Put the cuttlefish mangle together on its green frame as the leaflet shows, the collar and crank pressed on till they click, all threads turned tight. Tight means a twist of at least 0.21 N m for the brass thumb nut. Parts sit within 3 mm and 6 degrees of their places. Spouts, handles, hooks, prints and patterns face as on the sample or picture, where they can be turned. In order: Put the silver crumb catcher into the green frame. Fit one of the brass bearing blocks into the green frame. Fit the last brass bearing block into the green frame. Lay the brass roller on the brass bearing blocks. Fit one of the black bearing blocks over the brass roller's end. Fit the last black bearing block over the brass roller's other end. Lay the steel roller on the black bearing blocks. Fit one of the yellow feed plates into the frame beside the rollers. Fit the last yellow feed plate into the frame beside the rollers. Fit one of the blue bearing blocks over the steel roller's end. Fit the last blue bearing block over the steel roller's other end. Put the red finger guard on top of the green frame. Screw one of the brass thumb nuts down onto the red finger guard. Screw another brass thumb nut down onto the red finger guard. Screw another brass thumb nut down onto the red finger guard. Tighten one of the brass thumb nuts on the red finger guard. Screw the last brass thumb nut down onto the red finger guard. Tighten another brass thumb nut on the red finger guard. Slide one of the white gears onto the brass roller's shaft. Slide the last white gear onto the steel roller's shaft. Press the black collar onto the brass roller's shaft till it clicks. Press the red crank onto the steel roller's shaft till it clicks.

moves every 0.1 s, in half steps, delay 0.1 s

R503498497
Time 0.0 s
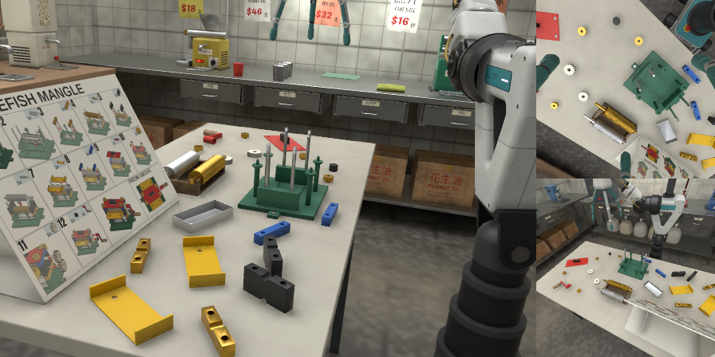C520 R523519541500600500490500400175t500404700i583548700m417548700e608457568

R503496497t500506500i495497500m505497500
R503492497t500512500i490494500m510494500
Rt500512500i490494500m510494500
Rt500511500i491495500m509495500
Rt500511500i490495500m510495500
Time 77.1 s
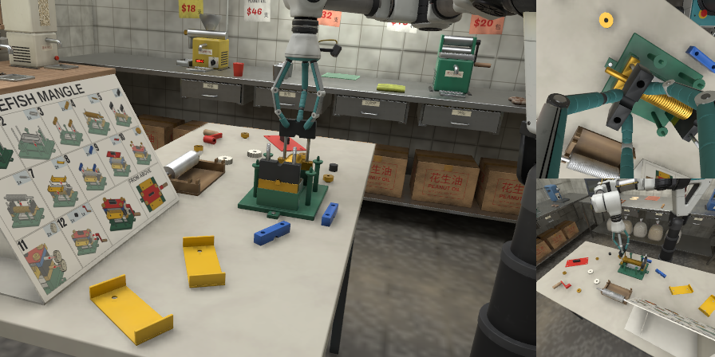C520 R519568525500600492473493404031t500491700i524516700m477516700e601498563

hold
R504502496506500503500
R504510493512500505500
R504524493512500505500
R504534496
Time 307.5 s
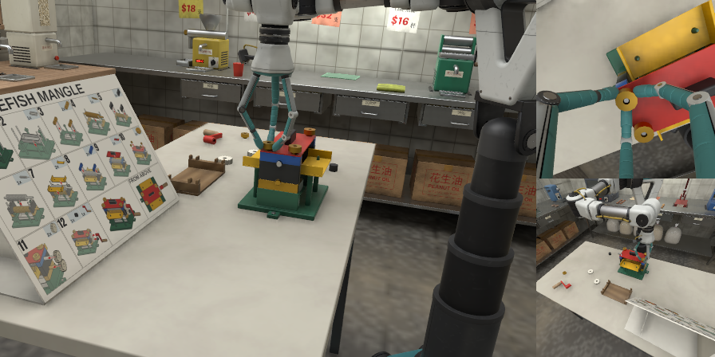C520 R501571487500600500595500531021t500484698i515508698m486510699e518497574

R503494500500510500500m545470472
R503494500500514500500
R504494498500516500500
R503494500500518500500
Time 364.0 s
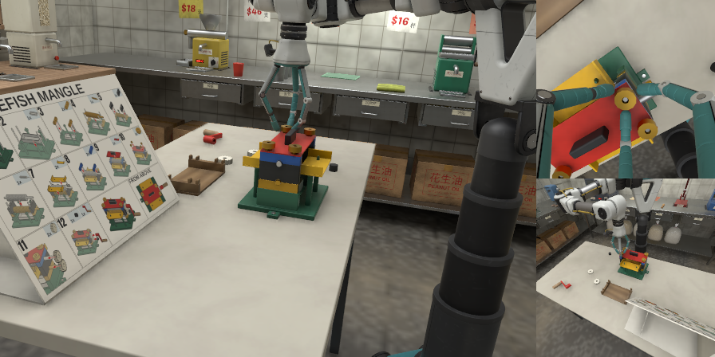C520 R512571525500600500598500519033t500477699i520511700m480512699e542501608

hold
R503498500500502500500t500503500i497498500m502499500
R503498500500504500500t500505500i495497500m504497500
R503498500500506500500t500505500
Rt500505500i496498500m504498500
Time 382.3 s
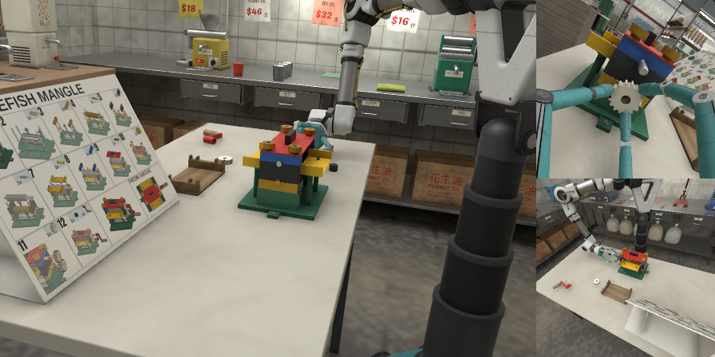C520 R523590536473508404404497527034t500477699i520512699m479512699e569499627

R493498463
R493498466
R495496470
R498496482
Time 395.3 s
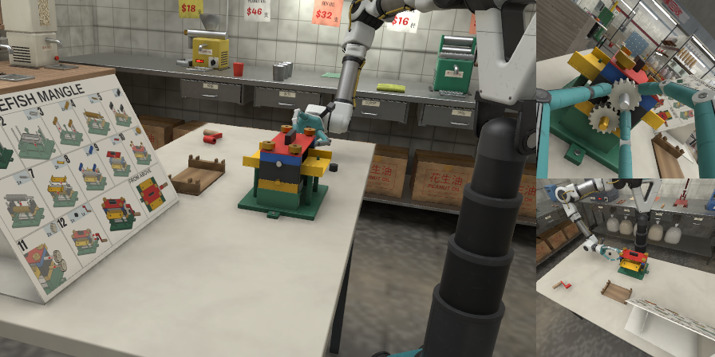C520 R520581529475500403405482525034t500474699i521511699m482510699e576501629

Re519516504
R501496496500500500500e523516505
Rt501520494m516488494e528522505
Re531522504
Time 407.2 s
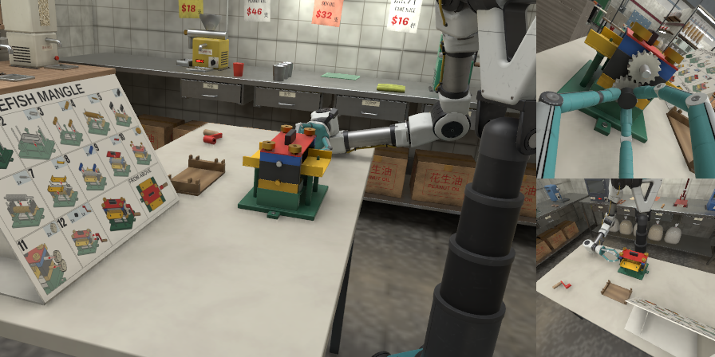C520 R523590534469510405405493531017t500487698i514509699m487508699e630570577

R506502508
R508502518
R510504528
hold
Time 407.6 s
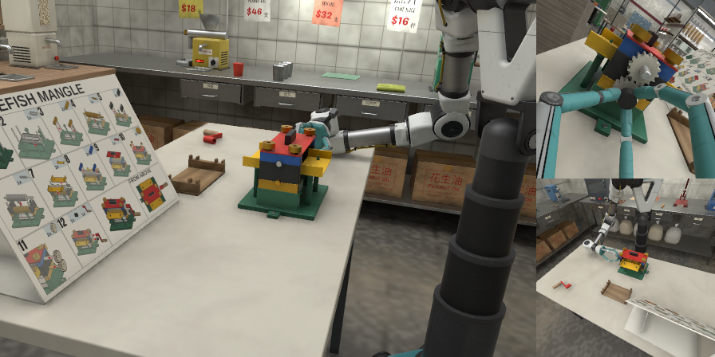C520 R523590535469509405405494530017t500487698i514510699m487509699e630569579

hold
R502502510
hold
Rt500514496i473487489m527489489
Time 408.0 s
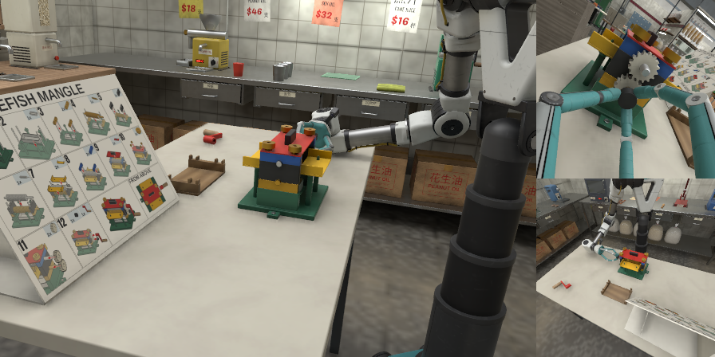C520 R524590538469509405405494530017t500487698i514509699m487509699e630569580

R500504503
R497506497496502499500
R497508492493502499500e496512480
R495510485493502499500
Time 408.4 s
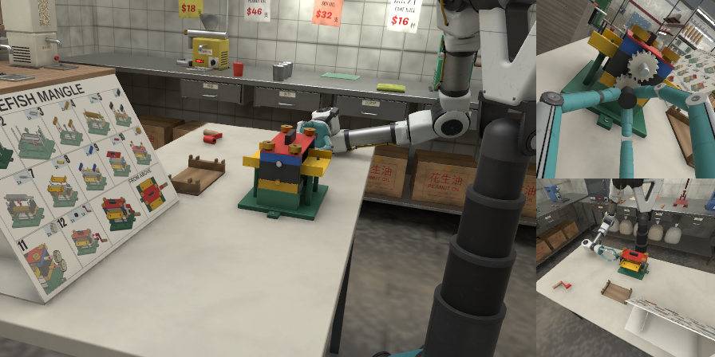C520 R524590538469508405405493531017t500487699i514509699m488509699e630569579

R495516476
R492504500500500500500
hold
Ri472488488
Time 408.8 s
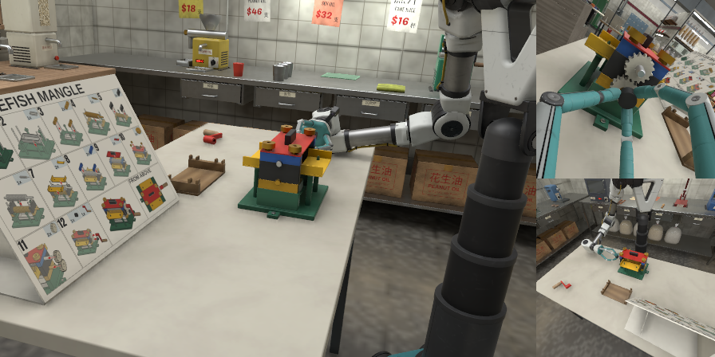C520 R524589539468508406405492531017t500487699i514509699m488509699e629570579

hold
hold
hold
hold
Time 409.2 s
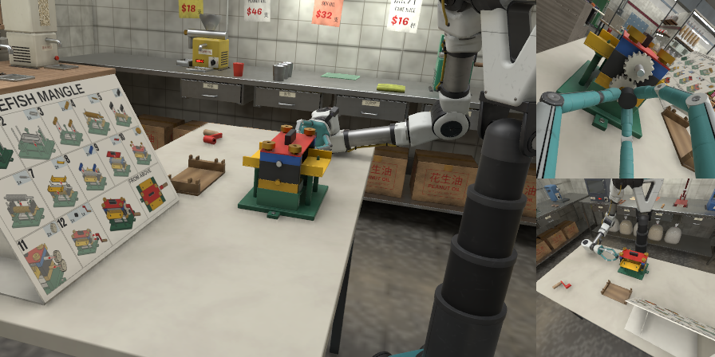C520 R523589538468508406405492531017t500487699i514510699m487509699e629570579

hold
hold
R497498503
R497490506
R500478511
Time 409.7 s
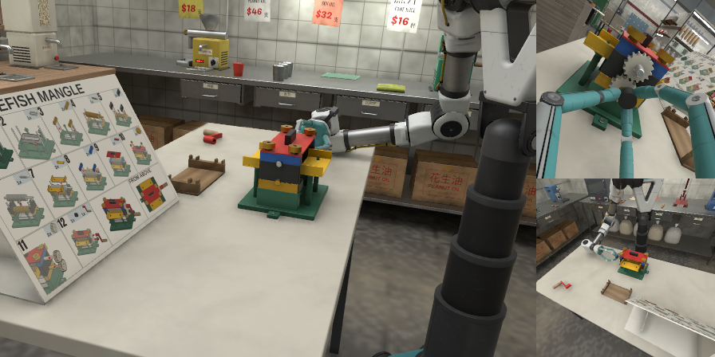C520 R523589539468507405405492531017t500487699i514510699m487509699e630570579

R503468511
R507468507
R504474504500500500500
hold
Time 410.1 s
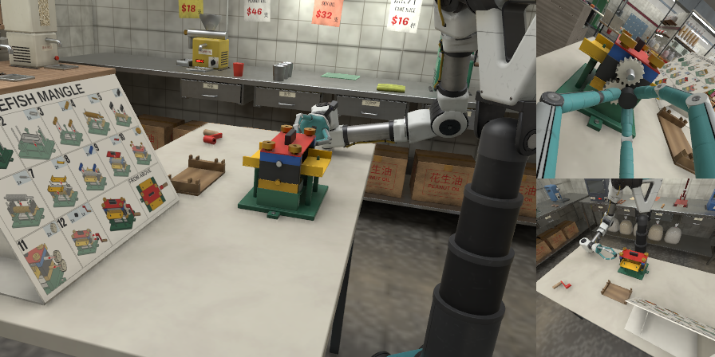C520 R523584541468508405405493531017t500487699i514510699m487509699e631568581

hold
hold
hold
R501498499e499488518
Re508466556
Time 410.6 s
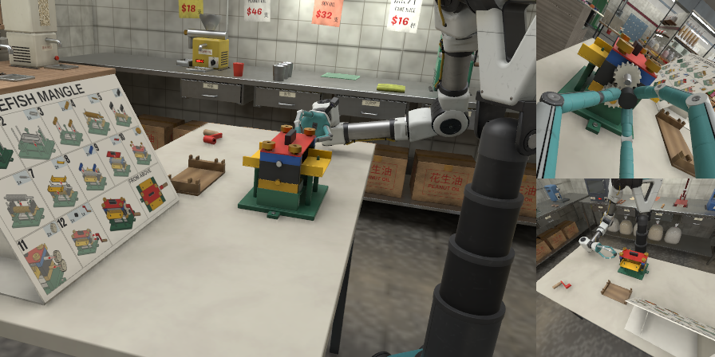C520 R523583541468507405405493531017t500487699i514510699m487509699e632568582

Re512442590
Re508428606
Re498420605
Re490418599
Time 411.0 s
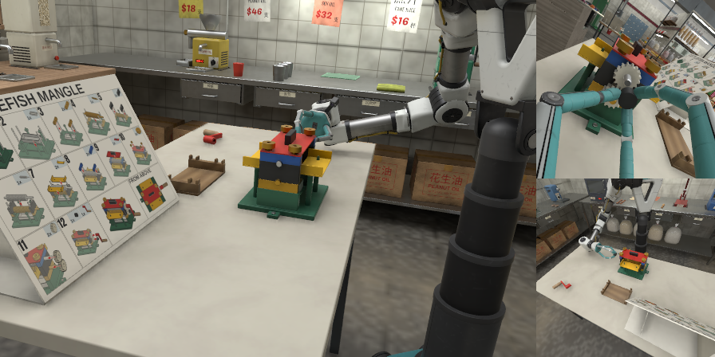C520 R523583542468507405405493531017t500487699i514510699m487509699e633556599

Re480416593
Re471414587
Re463414581
Re456416574
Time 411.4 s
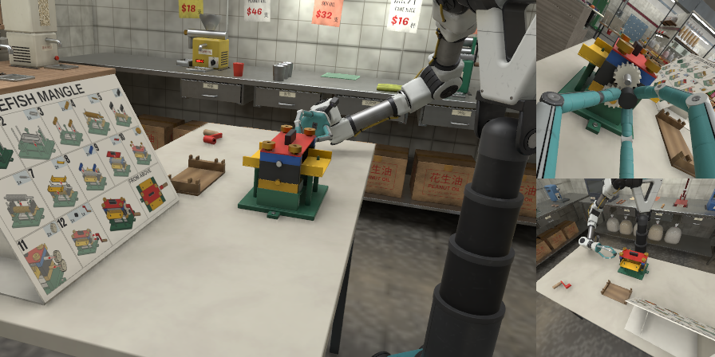C520 R523583542469507405405493531017t500487699i514510699m487509699e629541615

Re449416567
Re443416559
Rt501513496i471488487e435418552
Re431420545
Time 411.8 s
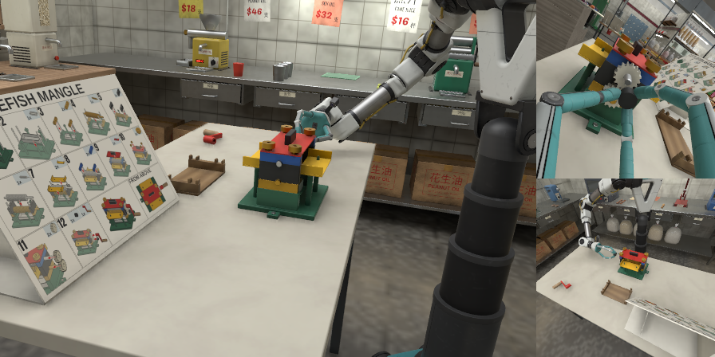C520 R523583542468507405405493531017t500487699i514510699m487509699e619525626

Re424422538
Re419422531
Re413424523
Re406426516
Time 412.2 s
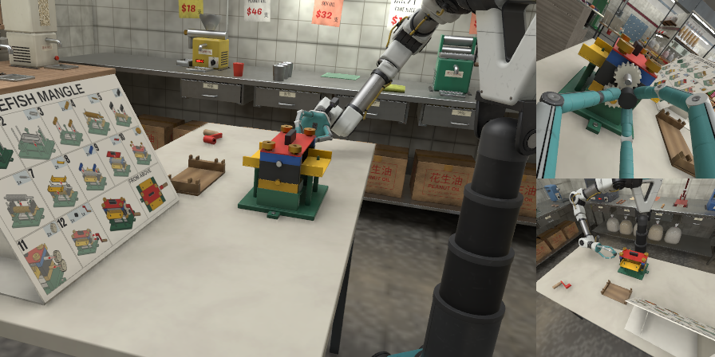C520 R523583542468507405405493531017t500487699i514510699m487509699e605511632

Re400428508
Re394430500
Re403442492
hold
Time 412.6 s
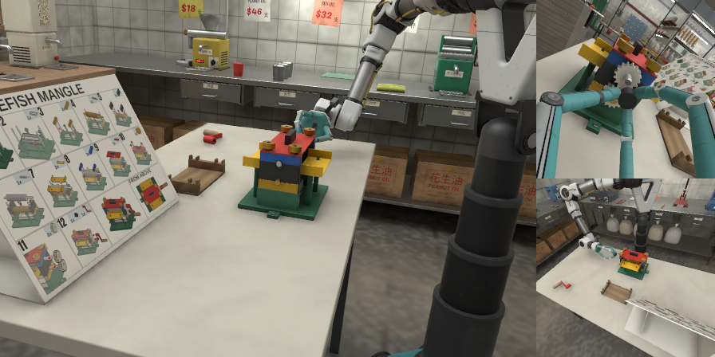C520 R523583542468507405405493531017t500487699i514510699m487509699e587499633

hold
hold
hold
hold
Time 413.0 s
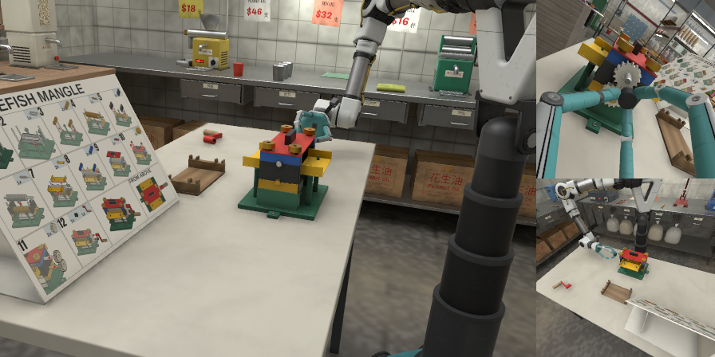C520 R523583541468507405405493531017t500487699i514510699m487509699e584497632

R503504497
R504512493500498497500e500518497
R505524488e514540497
R505530486499496499500
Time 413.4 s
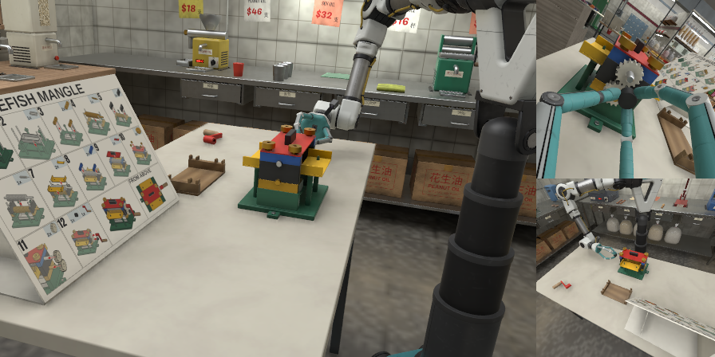C520 R523586541469507405405494531017t500487699i514510699m487509699e585500632

R505530486499496499500
R507524487
R504514490
hold
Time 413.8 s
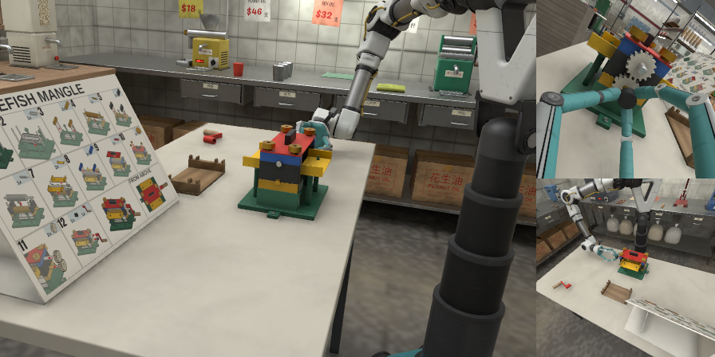C520 R524591539471507405404495529017t500487699i514510699m487509699e590509631

R501498499
hold
hold
hold
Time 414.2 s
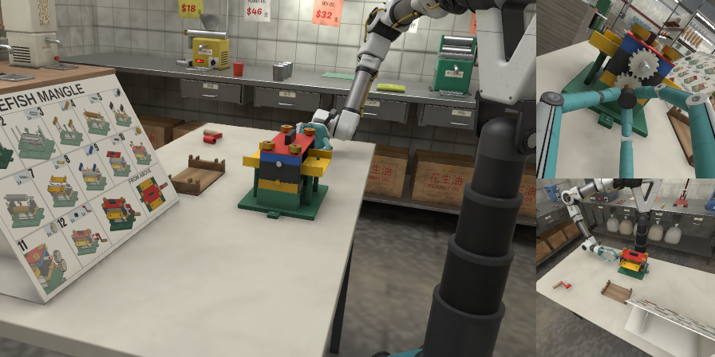C520 R524591539471507405404495529017t500487699i514510699m487509699e590509631

hold
hold
R503496500
hold
hold
R501496499
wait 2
R500498492499500499500
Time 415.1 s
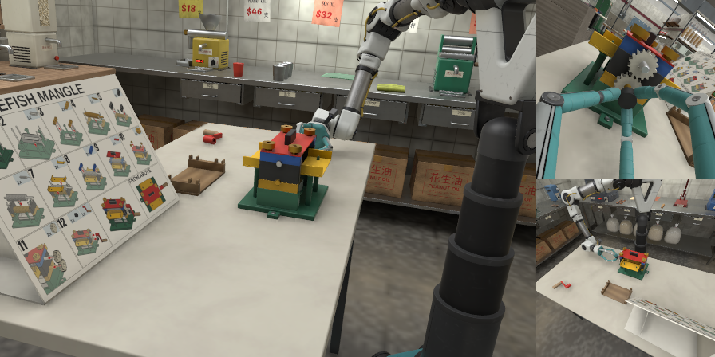C520 R524591539471507405404495529017t500487699i514510699m487509699e589508631

R498498485497502500500
R498498479
R498496476
R496498477
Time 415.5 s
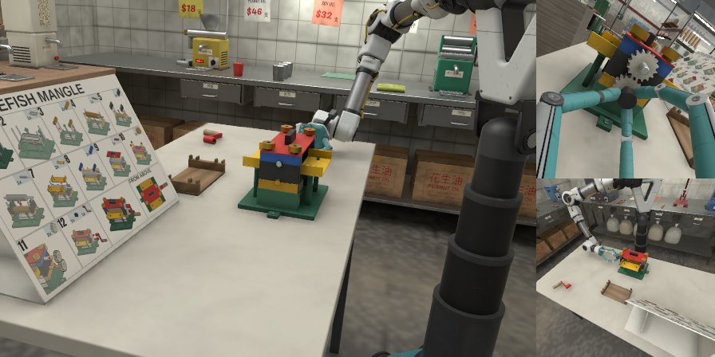C520 R524590536470506405405495530017t500487699i514510699m487509699e591511631

R496498480
Rt501512496i471487486m527490489
R501496493
hold
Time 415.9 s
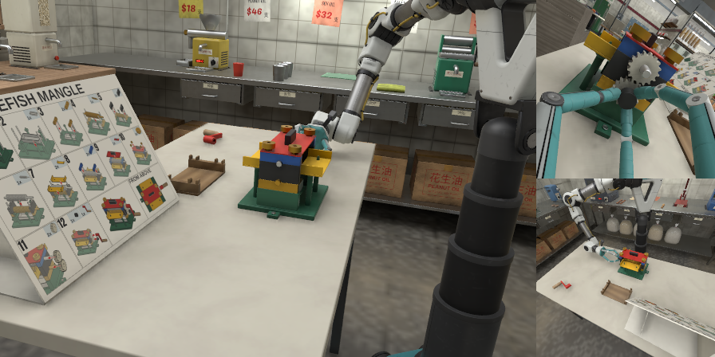C520 R523591534470506405405495530017t500487699i513510699m487509699e591512630

hold
R501496493t501523491i459479477m539482480
R500496489t501532486i449473467m550476471
R498496485t501533485i448472466m551476470
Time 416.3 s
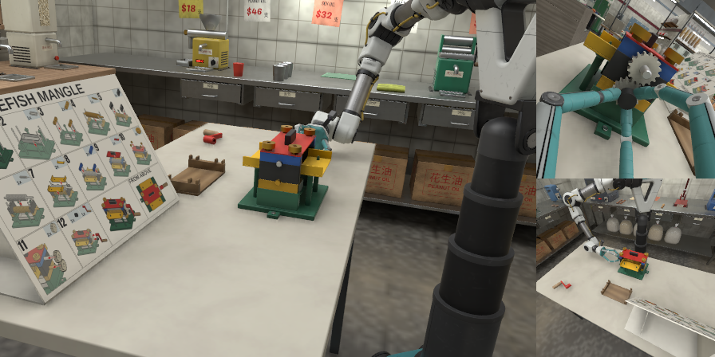C520 R523591533470506405405495530016t500488698i513509698m487508699e591512630

R498496482t501532485m551476469
R496496477t501531486i450473468
R495496473t501531486m551476470
R493496472
